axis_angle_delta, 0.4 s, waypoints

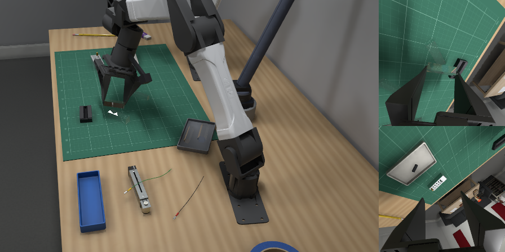R 316 -339 118, 55 27 -79, 13 90 41, 75. L 342 -16 54, 35 9 -93, 90 26 36, 59. Camera 314 953 660, -15 -80 -58, -99 14 6

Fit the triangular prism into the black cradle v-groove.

right position: 0.0 0.0 0.0
left position: 2.3 -0.1 0.1; rotation: -0.45 -0.30 0.84 24.6; gripper: 5.6
